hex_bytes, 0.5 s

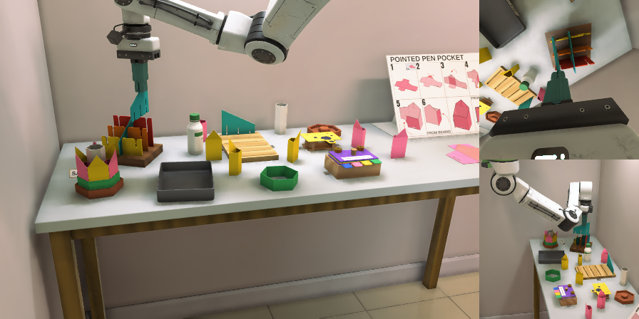R -248 253 1112, 0 100 0, -97 0 22, 1. Base. Camera 443, 0 38 93, 100 -1 0

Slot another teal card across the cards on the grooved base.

80B8099B281480D802FF5800800800
